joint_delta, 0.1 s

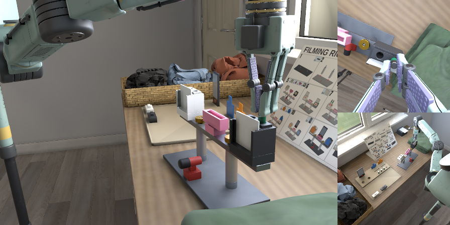R joints 67 108 -91 50 -76 101 -47, 725 -428 221, 0 0 -100, 52 -85 0, 11. Torso joints 602. Base. Camera 465 -926 376, 17 94 -29, 98 -19 -5

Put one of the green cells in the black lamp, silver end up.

R503496500508499494504489 B500500500
